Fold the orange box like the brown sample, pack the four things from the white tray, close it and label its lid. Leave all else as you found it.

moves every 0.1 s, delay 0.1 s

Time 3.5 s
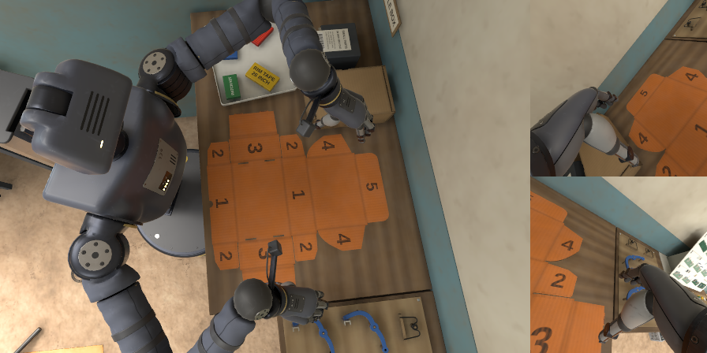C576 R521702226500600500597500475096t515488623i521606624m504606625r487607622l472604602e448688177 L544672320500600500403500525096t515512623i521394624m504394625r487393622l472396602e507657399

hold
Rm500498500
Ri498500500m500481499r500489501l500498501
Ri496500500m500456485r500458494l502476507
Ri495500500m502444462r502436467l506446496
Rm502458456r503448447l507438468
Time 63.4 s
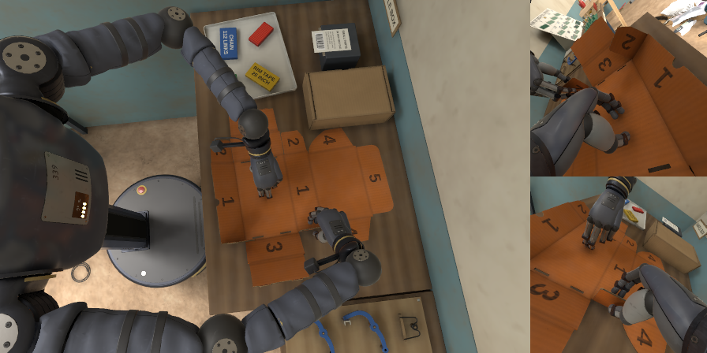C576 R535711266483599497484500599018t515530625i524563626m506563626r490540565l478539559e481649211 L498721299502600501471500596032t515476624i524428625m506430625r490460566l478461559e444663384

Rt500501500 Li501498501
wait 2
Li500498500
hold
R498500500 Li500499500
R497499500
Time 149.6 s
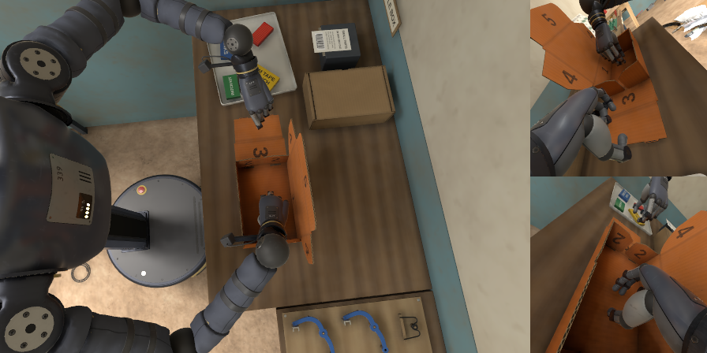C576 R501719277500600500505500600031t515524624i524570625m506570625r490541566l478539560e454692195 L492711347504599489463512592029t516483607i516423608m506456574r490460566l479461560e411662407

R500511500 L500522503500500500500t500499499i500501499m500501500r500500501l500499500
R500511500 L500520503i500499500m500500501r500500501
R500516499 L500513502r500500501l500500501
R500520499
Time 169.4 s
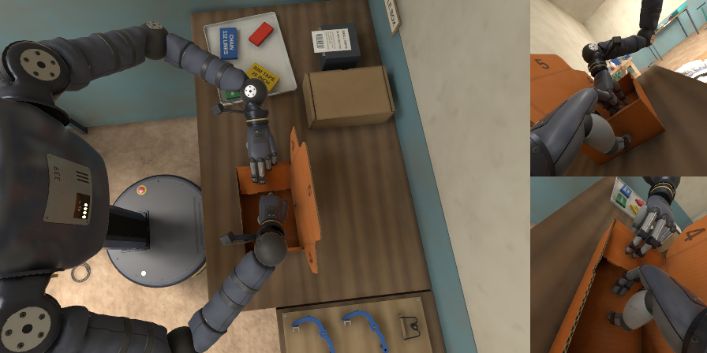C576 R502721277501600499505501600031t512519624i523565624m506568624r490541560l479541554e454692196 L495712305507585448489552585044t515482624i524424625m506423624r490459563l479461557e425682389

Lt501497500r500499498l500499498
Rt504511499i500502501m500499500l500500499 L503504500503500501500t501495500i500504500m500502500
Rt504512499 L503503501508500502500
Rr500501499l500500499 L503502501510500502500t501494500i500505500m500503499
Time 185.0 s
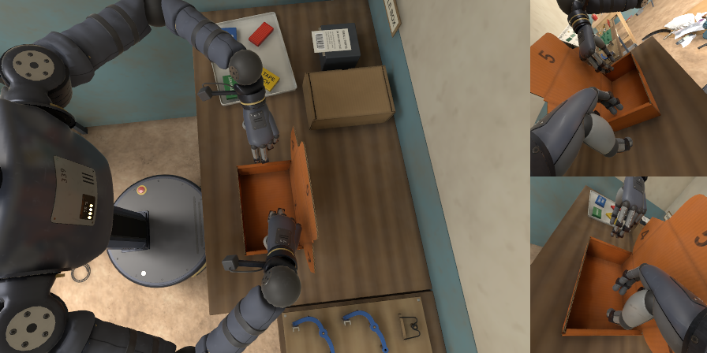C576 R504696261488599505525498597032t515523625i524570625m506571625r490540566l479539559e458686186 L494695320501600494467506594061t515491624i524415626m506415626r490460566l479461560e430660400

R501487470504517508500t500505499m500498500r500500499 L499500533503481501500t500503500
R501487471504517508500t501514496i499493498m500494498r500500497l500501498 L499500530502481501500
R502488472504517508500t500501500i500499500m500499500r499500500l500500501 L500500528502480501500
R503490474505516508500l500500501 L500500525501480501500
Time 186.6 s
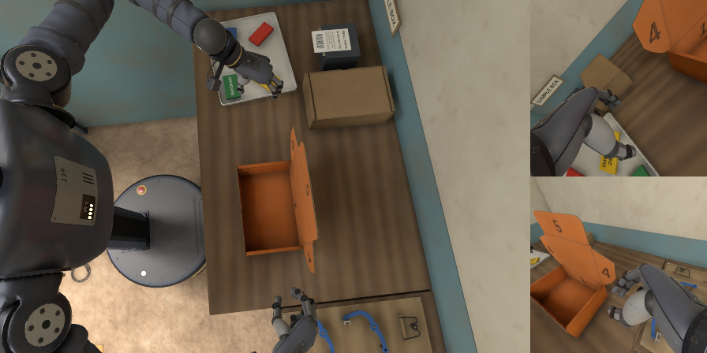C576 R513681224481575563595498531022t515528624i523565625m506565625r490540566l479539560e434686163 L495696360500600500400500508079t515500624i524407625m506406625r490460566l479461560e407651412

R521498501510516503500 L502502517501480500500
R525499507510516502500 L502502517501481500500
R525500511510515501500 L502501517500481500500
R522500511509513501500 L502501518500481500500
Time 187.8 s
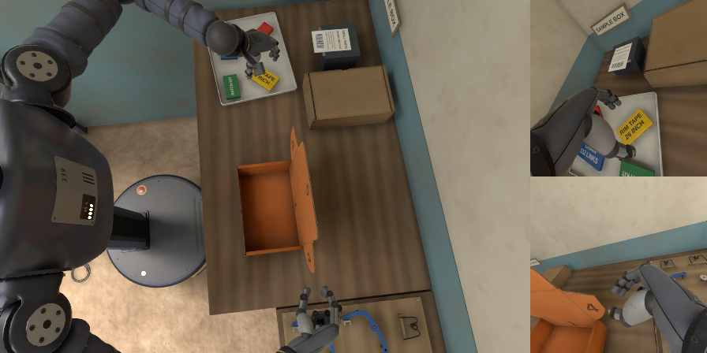C576 R529680228504557582600500495022t515528624i523565625m506565625r490540566l479539560e435693170 L497698382500600500429500429079t515500624i524407625m506406625r490460566l479461560e412654410

L500501509500489500500
hold
hold
hold
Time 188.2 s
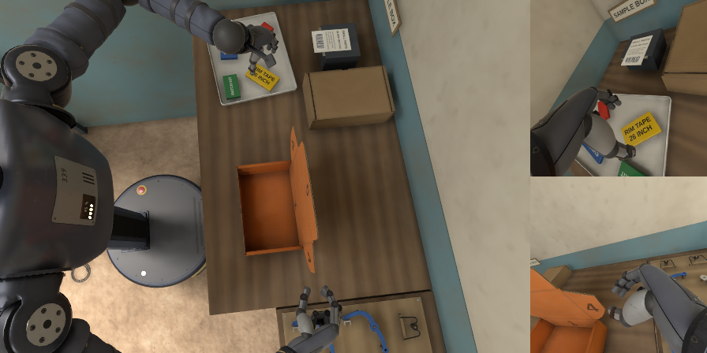C576 R528680228504557582600500495022t515528624i523565625m506565625r490540566l479539560e435693170 L498698386500600500442500419079t515500624i524407625m506406625r490460566l479461560e414655409

hold
hold
R500499499 L500499500
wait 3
L499510501t500497500i500502500m500501500
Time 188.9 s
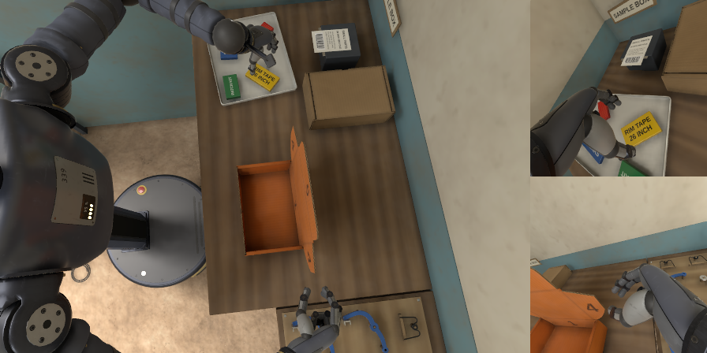C576 R528679227504557582600500495022t515528624i523565625m506565625r490540566l479539560e435693170 L498698386500600500442500419079t515500624i524407625m506406625r490460566l479461560e414655409

L499520502t500489501i499505501m500505500r500500499l500500499
L498528502501500500500t500496500i500502500m500502499r499500500l500501500
L498530502t500489500i500506500m500506499r500500498l500500498
L499529501t500504499i500499499m500499500r500500501l500500501
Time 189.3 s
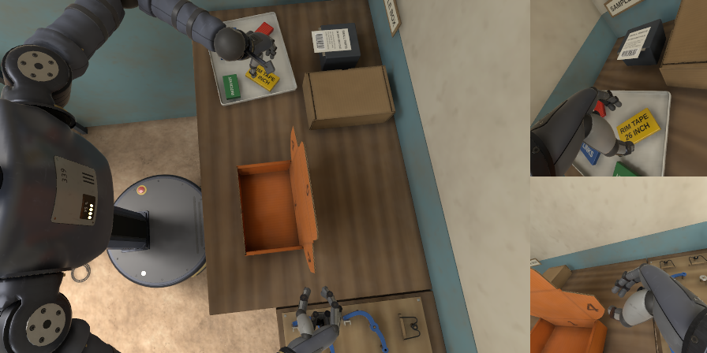C576 R528679227504557582600500495022t515528624i523565625m506565625r490540566l479539560e435693170 L497707387500600500442500419069t515493625i524410626m506409625r490460565l479461559e413657409

L499525501i500498500m500499501
L499521501t500507500l500500501
L499517501
L500514500
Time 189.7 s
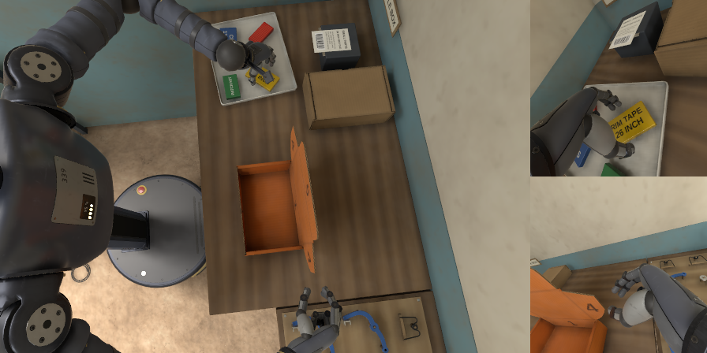C576 R528679227504557582600500495022t515528624i523565625m506565625r490540566l479539560e435693170 L497717388500600501442500419073t515497624i524409625m506409626r490460566l479461560e412660408

L500513500
L500508500
hold
hold
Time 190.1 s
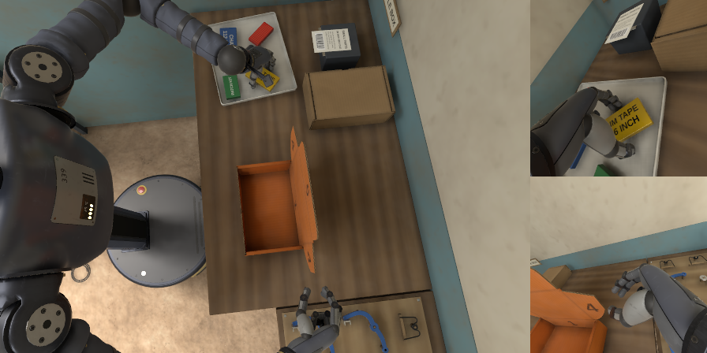C576 R528679227504557582600500495022t515528624i523565625m506565625r490540566l479539560e435693170 L497721388500600501442501419074t515498625i524409626m506409625r490460566l479461560e412662407

Lt500492500i500508500m500508500
Lt500489500i500511500m500512500
Lt500489500i500511500
Lt500489500i500511500m500512500
Lt500490500i500505500m500505500
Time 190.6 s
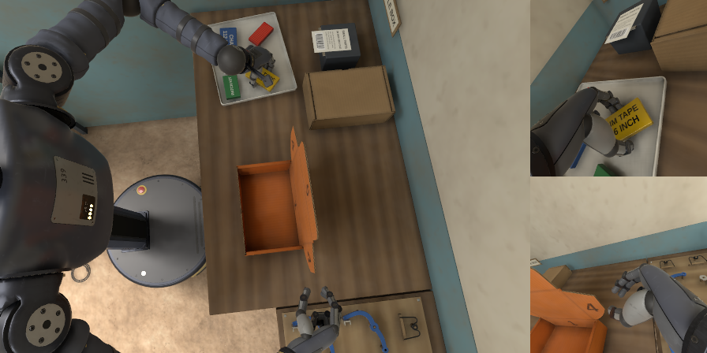C576 R528679227504557582600500495022t515528624i523565625m506565625r490540566l479539560e435693170 L497721387500600501442501419057t515491625i524419626m506419625r490460566l479461560e412662407

Lt500501500i500501500m500501500
Lt501496499i500501499m500501499r500500499l500500499
Lt501491499i499504499m500503499r500500497l501500497
Lt501488499i499505499m500504499
Lr500500497
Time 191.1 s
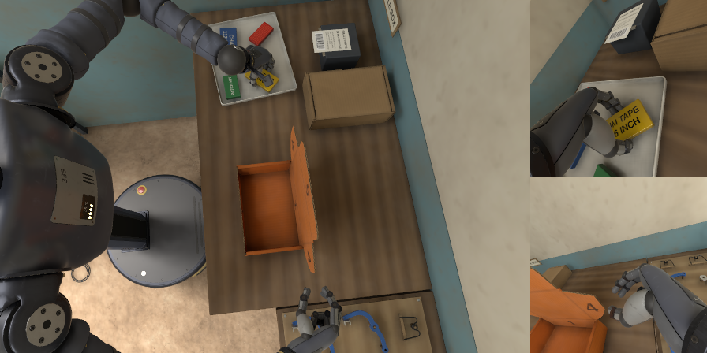C576 R528679227504557582600500495022t515528624i523565625m506565625r490540566l479539560e435693170 L497721388500600500442500419053t515490624i524422625m506422625r490460564l479461558e412662407

Lt501487499i500507500m500506499r500500497l501500497
hold
Lm500506499r500500497
Lr500500497l500500498
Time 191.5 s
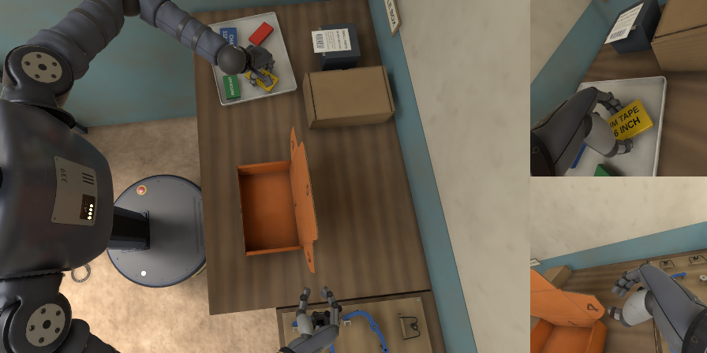C576 R528679227504557582600500495022t515528624i523565625m506565625r490540566l479539560e435693170 L497721388500600500442501419051t515489624i524423626m506423625r491460561l480461555e412662407

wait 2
Lr499499498l500499498
hold
L500495500
L500482500
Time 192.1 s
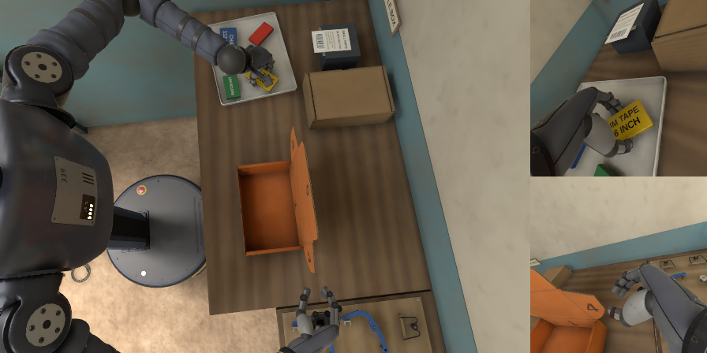C576 R528679227504557582600500495022t515528624i523565625m506565625r490540566l479539560e435693170 L497721388500600501442501419051t515489624i524423626m506423625r490459557l479460552e412662407

L500469499r500498499l500499499e501487504
L500461498500501500500e502484504
L499462495500505500500
L499467490500511500500
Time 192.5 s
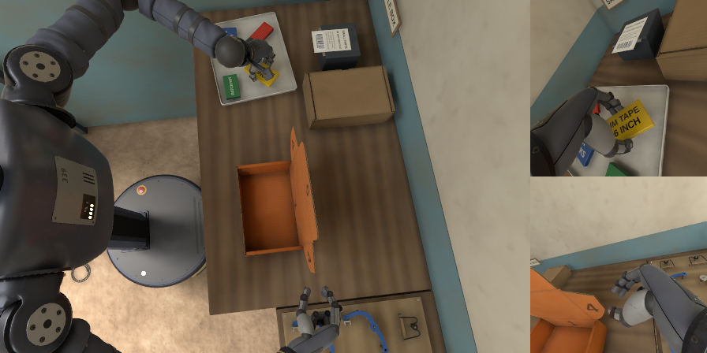C576 R528679227504557582600500495022t515528624i523565625m506565625r490540566l479539560e435693170 L497710387500600501441501419051t515489624i524423626m506423625r490458556l478459551e412658409

L498477486500516501500
L498487483500519501500
L499494482500520500500
L499497482500519500500
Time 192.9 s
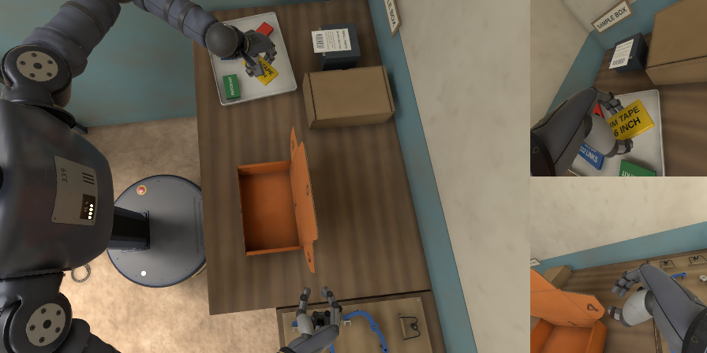C576 R528679227504557582600500495022t515528624i523565625m506565625r490540566l479539560e435693170 L496699382500600501426500433051t515489624i524423626m506423625r490458556l478459551e410654410

L498498483499519500500
L498498483499520500500
L498498483500520500500
L498498482500519500500
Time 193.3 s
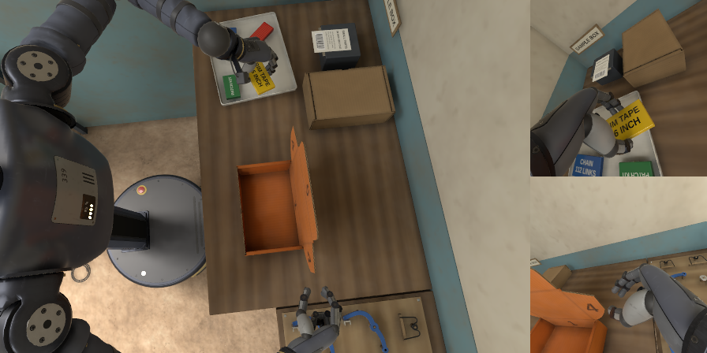C576 R529679227504557582600500495022t515528624i523565625m506565625r490540566l479539560e435693170 L496698374500600500410500457051t515489624i524423626m506423625r490458556l478459551e407653411

L499498482500519500500
L499498482499519500500
L499498483499519500500
L498498483500519500500
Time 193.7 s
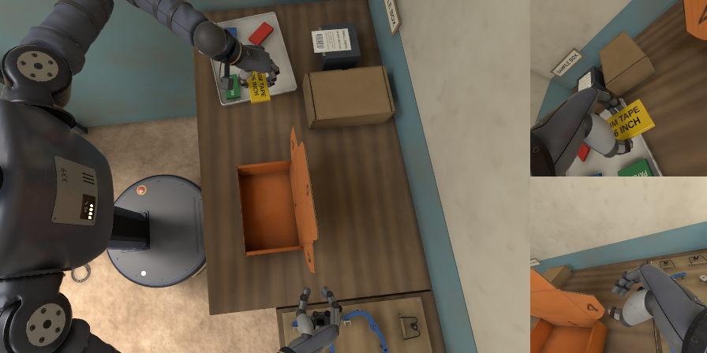C576 R529679227504557582600500495022t515528624i523565625m506565625r490540566l479539560e435693170 L495698367500600501401500485051t515489624i524423626m506423625r490458556l478459551e406652412

L498498483500520500500
L498498482500520500500
L499498482499519500500
L499498482499519500500e505497499
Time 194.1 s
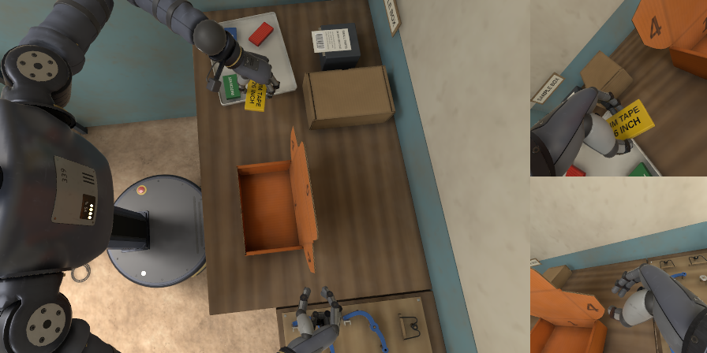C576 R528679227504557582600500495022t515528624i523565625m506565625r490540566l479539560e435693170 L494697359500600501401500514051t515489624i524423626m506423625r490458556l478459551e406652412

L499498483500519500500
L498498483500519500500
R500500500 L498498482500520500500
L498498482500520500500
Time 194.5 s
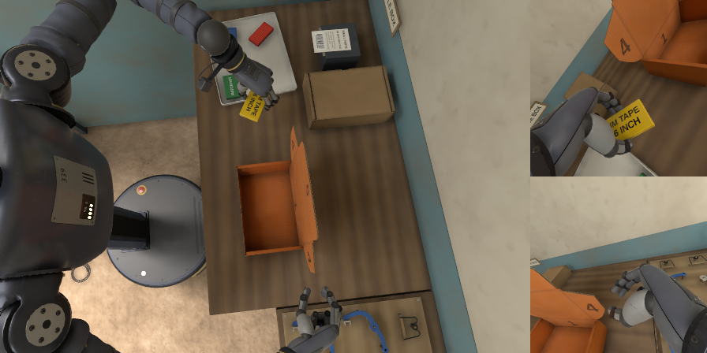C576 R528679227504557582600500495022t515528624i523565625m506565625r490540566l479539560e435693170 L494696352500600501409500541051t515489624i524423626m506423625r490458556l478459551e409651411

L499498480500519500500
L499498477500519500500
L500498473500519500500
L501499470500519501500
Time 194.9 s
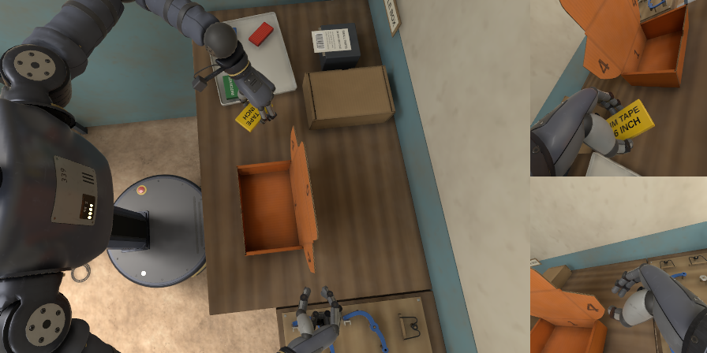C576 R528679227504557582600500495022t515528624i523565625m506565625r490540566l479539560e435693170 L493695343500600501424500566051t515489624i524423626m506423625r490458556l478459551e414653409

L503500464499519501500
L505500457499519500500
L507500450500518500500
L508500446500515500500e542507470
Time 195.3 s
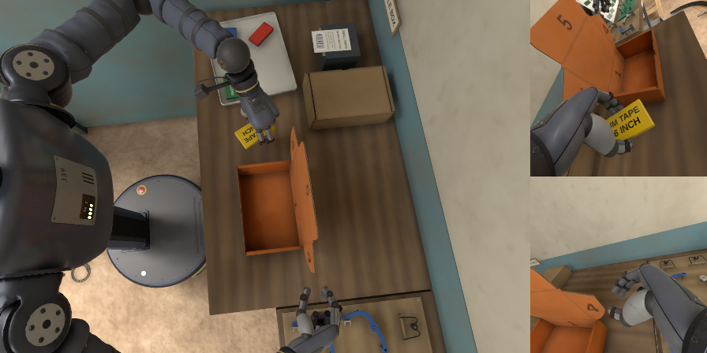C576 R529679227504557582600500495022t515528624i523565625m506565625r490540566l479539560e435693170 L495695328500600500446500584051t515489624i524423626m506423625r490458556l478459551e426658403

L509501445500512500500e541505467
L509501445500511499500e539505463
L509501444500511499500e536505461
L509501444500511500500
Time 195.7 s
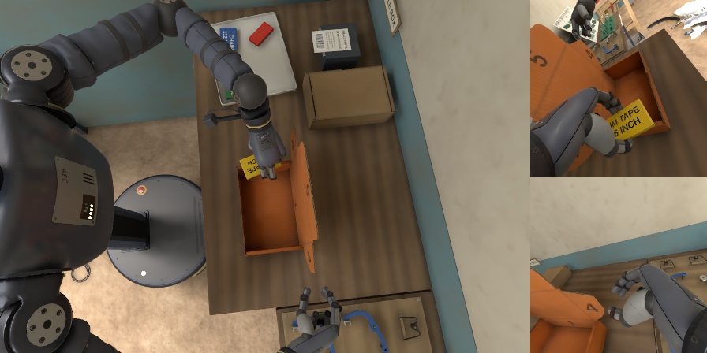C576 R529679227504557582600500495022t515528624i523565625m506565625r490540566l479539560e435693170 L499696304500600501464499593051t515489624i524423626m506423625r490458556l478459551e444661389

L509501445500511500500
L509501446499511500500
L508501453499510500500
L506500462500508499500
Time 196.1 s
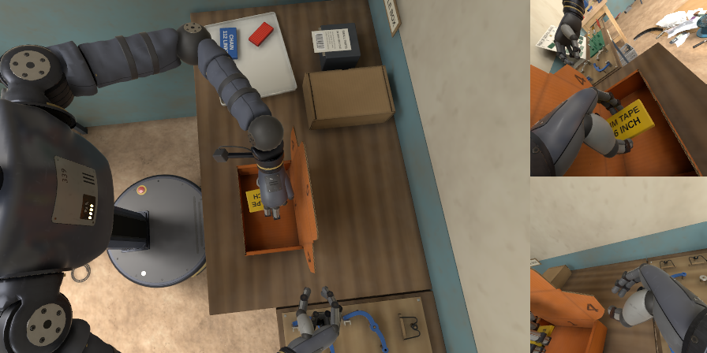C576 R529679227504557582600500495022t515528624i523565625m506565625r490540566l479539560e435693170 L503696281499600501480499598051t515489624i524423626m506423625r490458556l478459551e458662369

L504500475500505499500
hold
L500500499
hold
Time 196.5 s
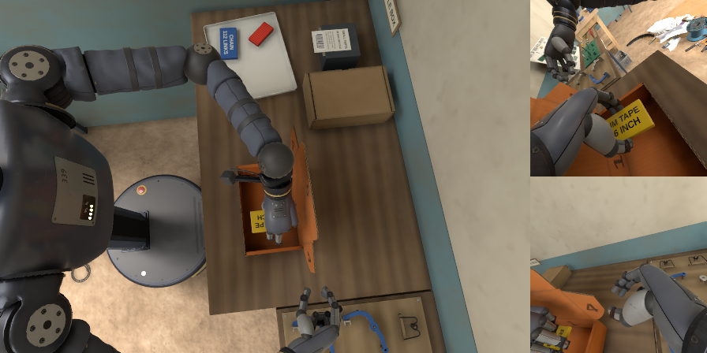C576 R529679227504557582600500495022t515528624i523565625m506565625r490540566l479539560e435693170 L504697269500600501488499599051t515489624i524423626m506423625r490458556l478459551e462662358

hold
R500500500
L500501500
L500509500
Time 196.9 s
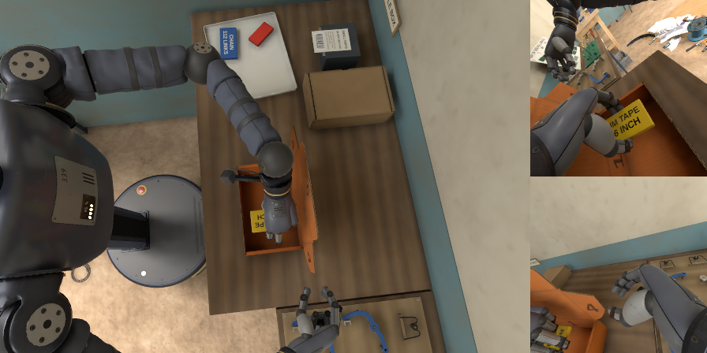C576 R529679227504557582600500495022t515528624i523565625m506565625r490540566l479539560e435693170 L504697269500600501488499599051t515489624i524423626m506423625r490458556l478459551e462662359

L500520500
L499529500
L500532501e495513500
L500533501e495512500
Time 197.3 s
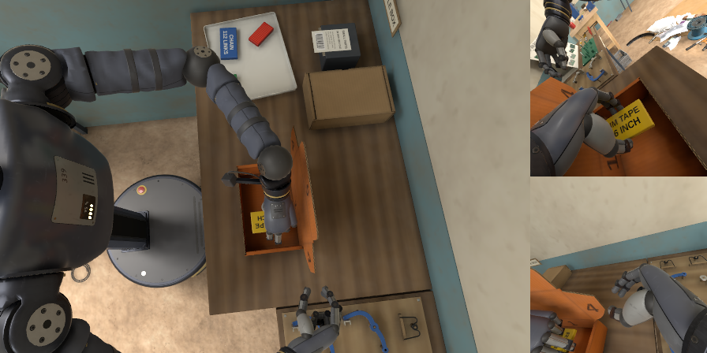C576 R529679227504557582600500495022t515528624i523565625m506565625r490540566l479539560e435693170 L504704269500600500488500599051t515489624i524423626m506423625r490458556l478459551e461666358

L500531500
L499525500
L500518500
L500513500
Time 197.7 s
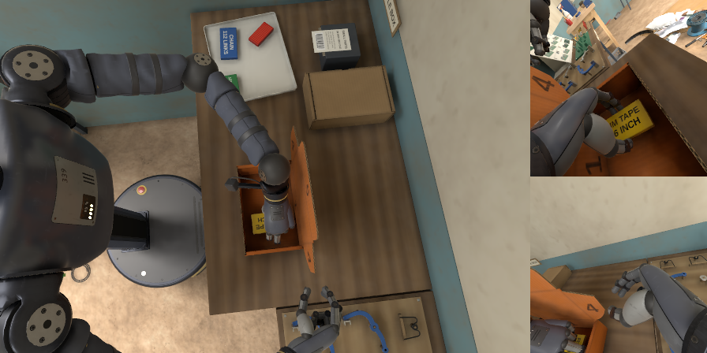C576 R529679227504557582600500495022t515528624i523565625m506565625r490540566l479539560e435693170 L504717269500600501488499599051t515489624i524423626m506423625r490458556l478459551e459671358

L499511500
L499507500
hold
hold
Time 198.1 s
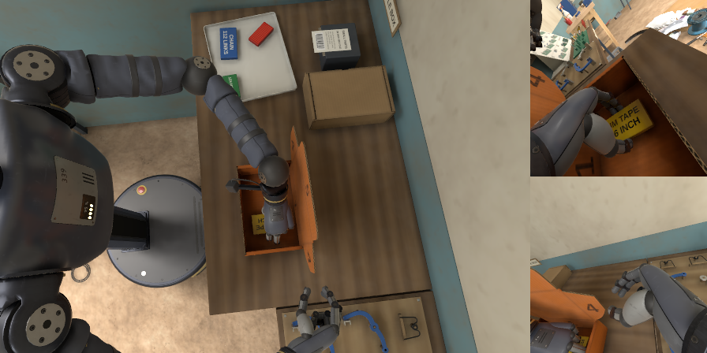C576 R528679227504557582600500495022t515528624i523565625m506565625r490540566l479539560e435693170 L504721269500600500488500599051t515489624i524423626m506423625r490458556l478459551e458673357

hold
Lt500494500i500503500m500503500
Lt500499500i500499500m500499500
Lt500501500i500498500m500498500
Lt500502500i500497500m500497500
Lt500503500i500495500m500496500
Lt500507500i500488500m500489500r500501502l500501501
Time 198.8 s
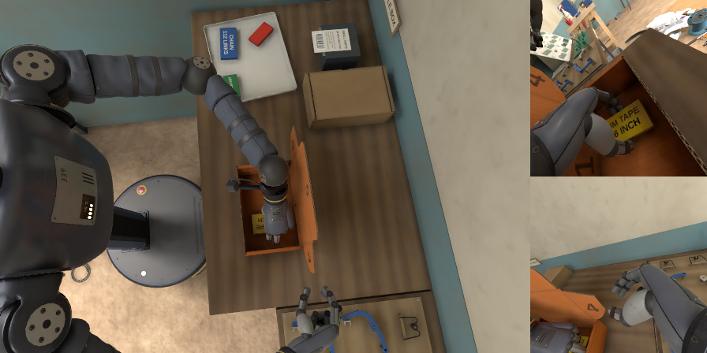C576 R528679227504557582600500495022t515528624i523565625m506565625r490540566l479539560e435693170 L504721269500600500488500599055t515492624i524423625m506421625r490458556l478459551e458673358

Lt501509500i500484500m500486500r500503503l500502505
L500503500i500483500m500486500r500502506
Lt501500500i500487499m500490500r500501504
Lt500497500i500492499r500500503l501500502
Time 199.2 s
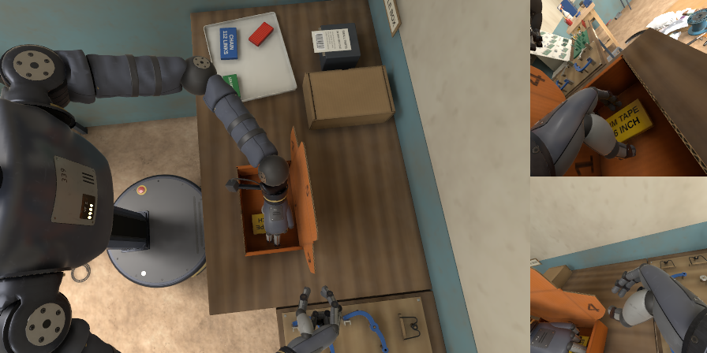C576 R528679228504557582600500495022t515528624i523565625m506565625r490540566l479539560e435693170 L504721269500600500488500599077t515500624i524407625m506410625r490460561l478461555e458673358

Li500499500m500498501r500500505l501500504
Lt500488500i500508501m500507500r500500502l501500502
L500500500t500479500i499514501m500513500r500499499l500499499
L500494500t501477499i499514500m500514499r500500497l501500497
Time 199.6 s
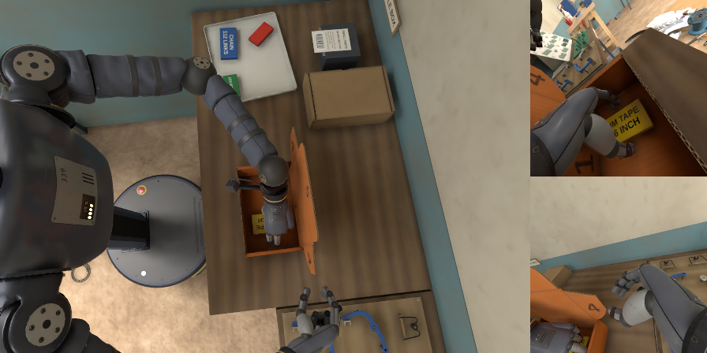C576 R528679227504557582600500495022t515528624i523565625m506565625r490540566l479539560e435693170 L504721269500600500488500599071t515495624i524408625m506410625r490460564l479461558e458673358

L500486500t501485499i499511500m500510500r500500497l501499497
L500477500t500494499i500507500m500509500r500500497l501499498
L499469500t499504500i501501500m500504501l500500498
L500460500t499505500i501499500r500499498l500499499
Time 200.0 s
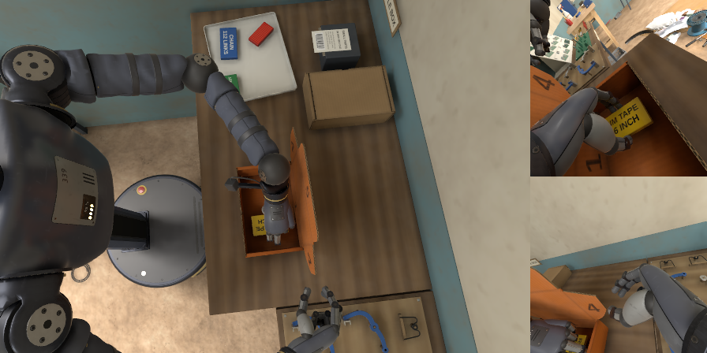C576 R529679227504557582600500495022t515528624i523565625m506565625r490540566l479539560e435693170 L504714269500600500488500599052t516485625i523418626m506418625r490460560l479460555e459671358

L499458507500499500500t499503500r500499501l500500501
L497462519500496500500r500500503l500501503e500480520
L494473533500493501500t500507500i500494500m500491500r500500504
L492487546500491500500r500501505l500501504
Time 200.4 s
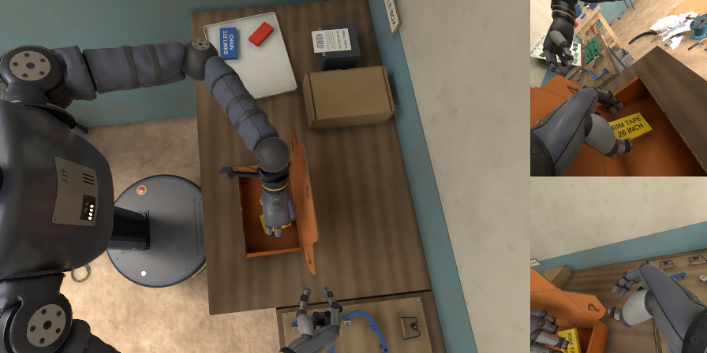C576 R529679227504557582600500495022t515528624i523565625m506565625r490540566l479539560e435693170 L504698274500600500484500599056t515489625i524416626m506420626r490459562l479460556e460663362

L491496553500490500500i500495500r500501503
L491499554500489501500t500503500r500500502
L491499554500489501500
L490499554500489500500e465493541
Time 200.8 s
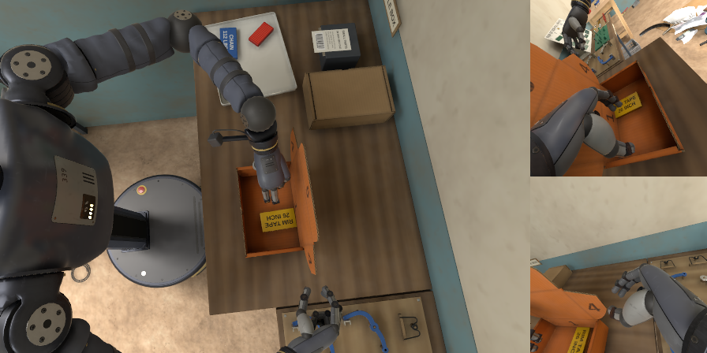C576 R529679228504557582600500495022t515528624i523565625m506565625r490540566l479539560e435693170 L500696297500600500469500595070t515496625i524411626m506411626r490460566l479461559e451662381

L490499554500489500500
L490499554500489500500
L490499554501488501500
L490499554501487501500
